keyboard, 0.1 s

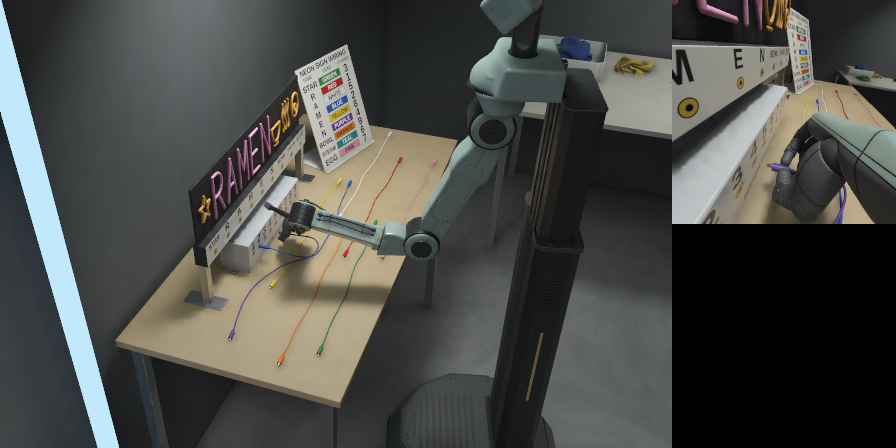R -156 1406 1888, -42 88 21, 39 -3 92, 0, tips 22 41 129, 25 66 131, 8 53 79, -14 50 69. Base. Camera 2305, 0 59 81, 100 0 0

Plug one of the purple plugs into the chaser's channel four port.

> a5 w1
